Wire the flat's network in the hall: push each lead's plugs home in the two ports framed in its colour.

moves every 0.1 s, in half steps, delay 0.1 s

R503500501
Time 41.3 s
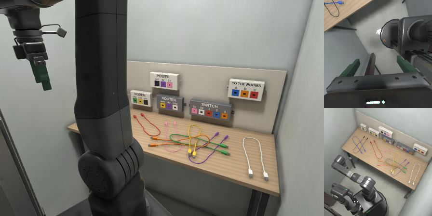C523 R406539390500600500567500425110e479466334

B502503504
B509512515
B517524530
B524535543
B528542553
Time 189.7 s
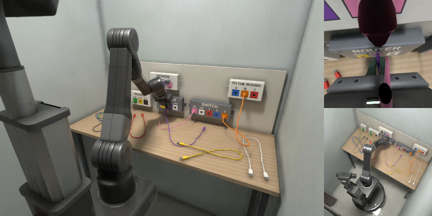C523 R509618529527581552589500455010e464509437

hold
hold
R506498510
R505498513
hold
R503496510
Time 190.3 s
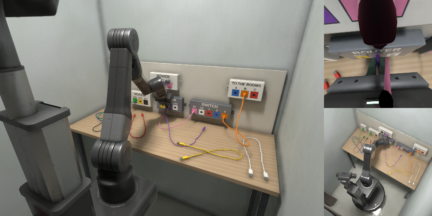C523 R509618530527581552589500455010e464510438

R502496503
R498496497
R497496495
hold
hold
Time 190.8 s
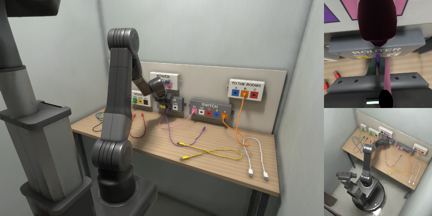C523 R509618530527580553589500455010e464509437

R499498498
hold
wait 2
R498498497500500500514
hold
hold
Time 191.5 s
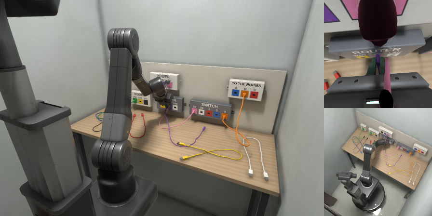C523 R509618530527580553589500455010e464509437

hold
hold
hold
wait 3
R496486489
R489472476
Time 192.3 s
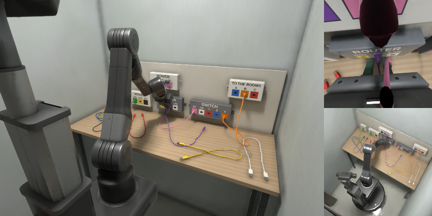C523 R509617529527581553589500455024e464509436

R478456457
R471448441497500502500
R462450425493500504500
R455460413491500505500
R452464406491500505500
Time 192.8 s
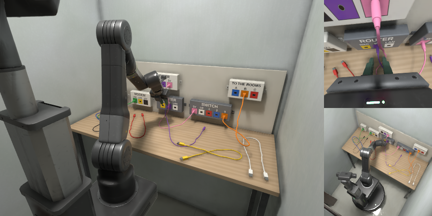C523 R501605514526583550589500455024e457501414

R452466403490500506500
R459470406490500506500
R474476416490500506506
R516494438490500503500
R561512461
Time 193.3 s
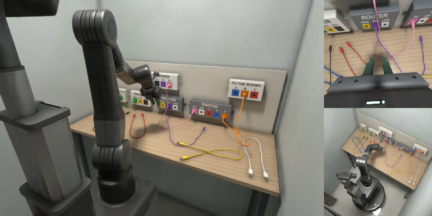C523 R491597490522587544589500455024e453498391

R595526481497502502500
R611532490497502502500
R618534493
R620534492498502501500
R620534492497502499500
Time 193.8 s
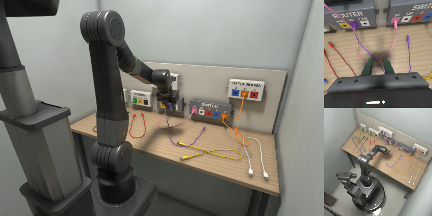C523 R519605485520589541589501454030e462499405

R620534492497500499500
R620534492497500499500
R615536493497502499500
R597544496
R574548502
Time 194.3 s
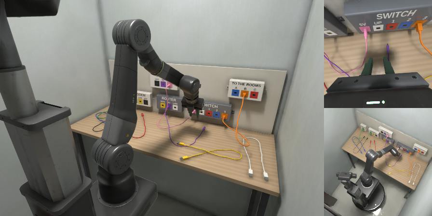C523 R551616483520590539589500454030e482506420

R543542508
R517532509500500500500
R502516503
hold
hold
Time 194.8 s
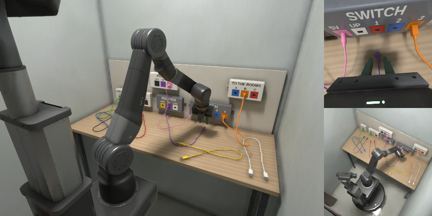C523 R560625485520590538589500454030e489510425

hold
hold
hold
R498498501
hold
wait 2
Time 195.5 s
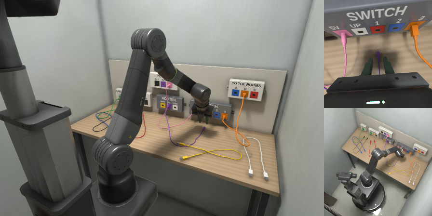C523 R560625485520590538589500454030e489510425

R502508503502500499496
R504520511
R507530517503502498500
R508536518505502497500
R504536511505500497500
R503530505
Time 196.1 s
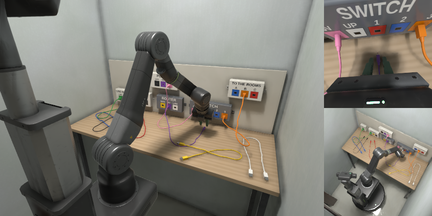C523 R562632489522589541588500453026e494514431

R500522500
R499514498
R496508497
R497502499
hold
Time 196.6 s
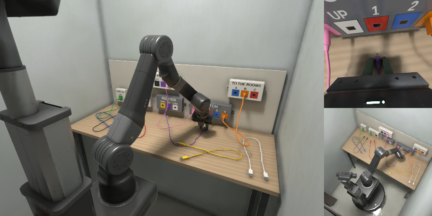C523 R562637489522588542588500453026e495516433

R500498500500500500474
R499498498
hold
hold
hold
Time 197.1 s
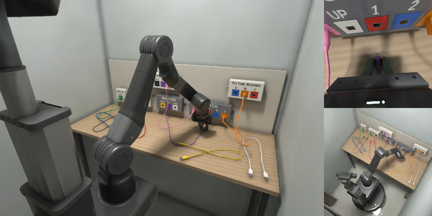C523 R562637489522588542588500453018e495516432

hold
hold
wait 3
R496480497
R493460492
R488434484
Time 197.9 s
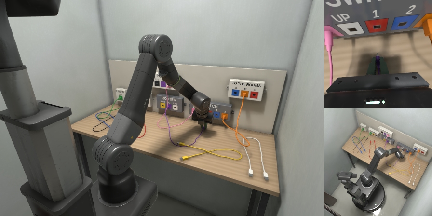C523 R562633489522588542588500453011e493514430

R486414476
R480400465
R473396456
R469394449
R465392446
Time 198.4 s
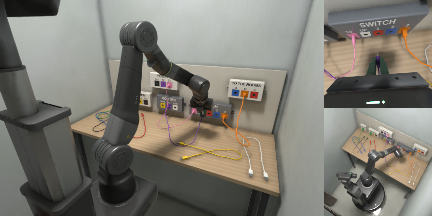C523 R556606478522588542588500453011e477503413

R462392448500498500500
R459394452
R452396456
R444398462
R437398466
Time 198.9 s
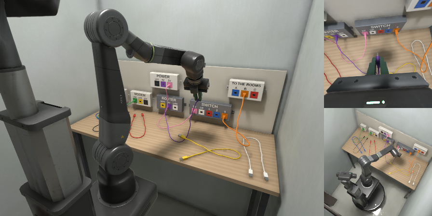C523 R543577465522588542589500454011e456498392

R437404473
R443420500
R447442532500498500500
R447468569
R439484592
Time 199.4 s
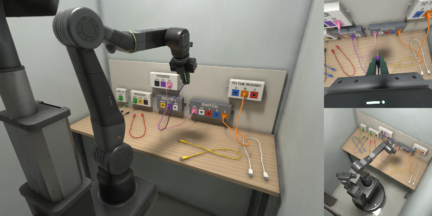C523 R527558470522588542589500454011e447498382

R423492591
R407494575
R399498552503498501500
R401504540
R423522550
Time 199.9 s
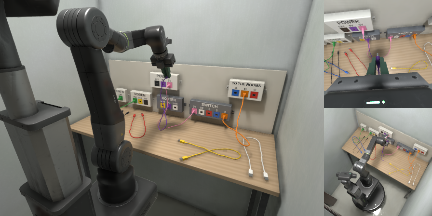C523 R502557488522588542589500455011e451498380

R449542572
R470556593
R482560602
R490560600502498499500
R495558592
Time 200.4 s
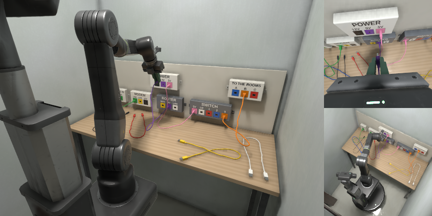C523 R494571513522588542589500455011e455498402

R506548577
R517536559
R519518538
R512506521
R506500506
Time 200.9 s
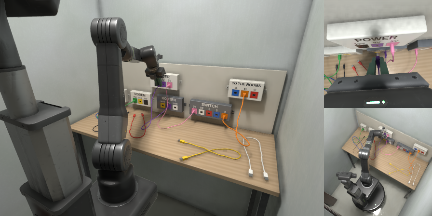C523 R496580528522588543590500455011e457502419

R502498499
hold
hold
hold
hold
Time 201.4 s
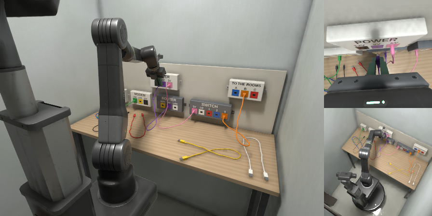C523 R497580528522588543590500455011e457502419

hold
R503500496
hold
R501498497
hold
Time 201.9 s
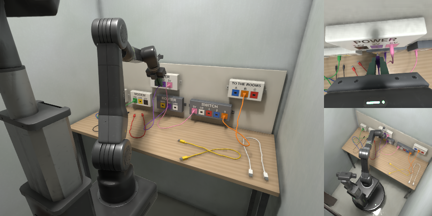C523 R497580528522588543590500455011e457502419

hold
hold
hold
hold
hold
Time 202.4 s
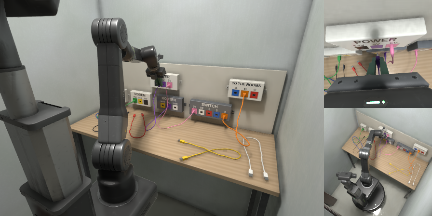C523 R497580528522588543590500455011e457502419

hold
hold
hold
hold
hold
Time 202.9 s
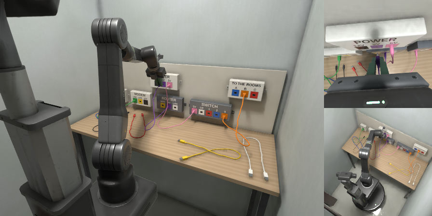C523 R497580528522588543590500455011e457502419

hold
R504500507
R507500517
R507500517
R506500510
R505502509
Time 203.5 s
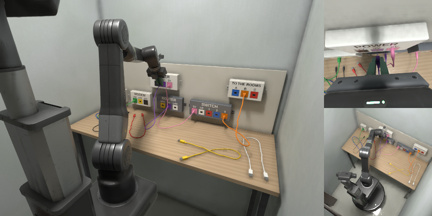C523 R498580531522588543590500455011e458503422

R505504509
R505500509
R505498509
R510498517
R514498524
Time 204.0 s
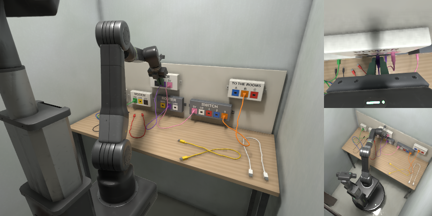C523 R500581533522588542590500455011e458504426

R512498521
hold
R503498505
R499498498
R498498497
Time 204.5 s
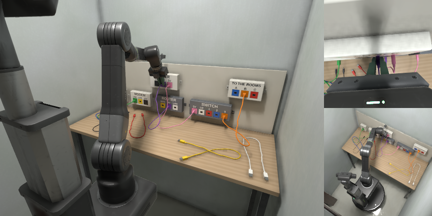C523 R500581535521588542589500455011e459504426

R500498496
hold
hold
hold
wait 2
R506498510
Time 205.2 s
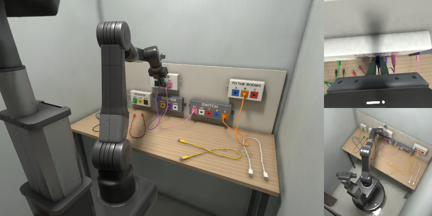C523 R500581535522588543590500456011e458504425

R512498521
R514500524
hold
hold
hold
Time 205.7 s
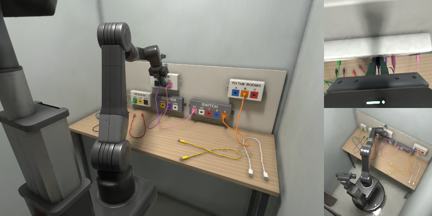C523 R500581535521589541589500455011e459505428

hold
hold
hold
hold
R505500509
R499500498
